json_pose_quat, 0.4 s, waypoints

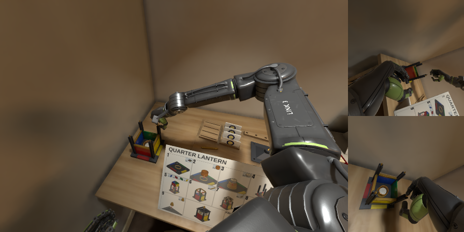R 545 -182 196, 4 0 -100, 93 36 3, 8, tips 18 31 107, 18 63 108, 7 43 74, -10 41 66, -21 39 59. L 273 99 151, 42 -90 8, -88 -39 26, 26, tips 15 -27 124, 21 -67 125, 4 -67 126, -12 -68 122, -27 -70 109. Base. Camera 96 -39 679, 67 -34 -66, -45 -89 0
{"right": {"position": [0.545, -0.182, 0.196], "rotation": [0.016, 0.566, 0.824, 0.008], "gripper": 0.008, "thumb": [0.018, 0.031, 0.107], "index": [0.018, 0.063, 0.108], "middle": [0.007, 0.043, 0.074], "ring": [-0.010, 0.041, 0.066], "little": [-0.021, 0.039, 0.059]}, "left": {"position": [0.273, 0.099, 0.151], "rotation": [0.474, 0.614, -0.286, 0.563], "gripper": 0.026, "thumb": [0.015, -0.027, 0.124], "index": [0.021, -0.067, 0.125], "middle": [0.004, -0.067, 0.126], "ring": [-0.012, -0.068, 0.122], "little": [-0.027, -0.070, 0.109]}, "base": [0.000, 0.000, 0.000]}

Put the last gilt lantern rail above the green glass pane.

{"right": {"position": [0.482, -0.302, 0.148], "rotation": [0.011, 0.733, 0.680, 0.005], "thumb": [0.018, 0.030, 0.106], "middle": [0.007, 0.043, 0.075]}, "left": {"position": [0.272, 0.099, 0.151], "gripper": 0.025, "index": [0.021, -0.067, 0.126], "ring": [-0.012, -0.067, 0.122]}}
